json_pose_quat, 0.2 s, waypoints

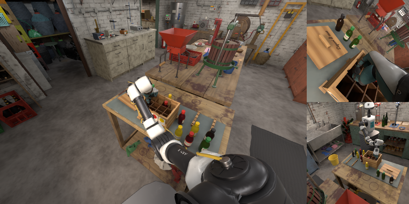R 577 -372 145, -1 0 -100, 58 -81 0, 9, tips 15 30 124, 16 63 125, 7 45 62, -10 43 56, -22 42 51. Base. Head -35 40. Camera 78 -52 663, 60 -43 -67, -57 -82 2
{"arm": {"position": [0.577, -0.372, 0.145], "rotation": [0.001, -0.952, -0.306, 0.005], "gripper": 0.009, "thumb": [0.015, 0.030, 0.124], "index": [0.016, 0.063, 0.125], "middle": [0.007, 0.045, 0.062], "ring": [-0.010, 0.043, 0.056], "little": [-0.022, 0.042, 0.051]}, "base": [0.000, 0.000, 0.000], "head": [-0.603, 0.706]}

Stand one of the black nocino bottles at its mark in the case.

{"arm": {"position": [0.577, -0.373, 0.141], "rotation": [0.000, -0.952, -0.306, 0.004], "gripper": 0.000, "thumb": [0.017, 0.047, 0.119], "index": [0.018, 0.046, 0.119], "little": [-0.021, 0.042, 0.051]}}
